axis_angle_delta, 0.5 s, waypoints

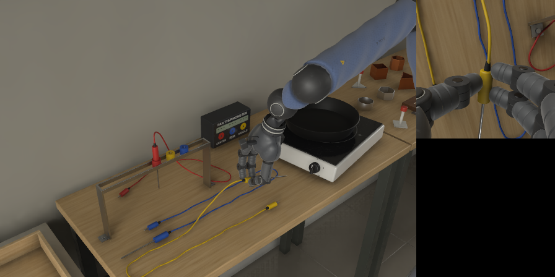R 608 -100 943, 29 2 -96, 81 -54 23, 7, tips 0 -15 175, 15 15 178, -15 15 178. Base. Camera 127 800 1727, 48 -69 -54, -83 -56 -1

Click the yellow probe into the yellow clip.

position: 4.1 3.9 7.7; rotation: 0.34 -0.79 -0.51 26.6; gripper: 0.0; thumb: 0.0 3.3 -1.9; index: 0.0 -2.9 -1.4; middle: 0.0 -2.8 -1.4
base: 0.0 0.0 0.0
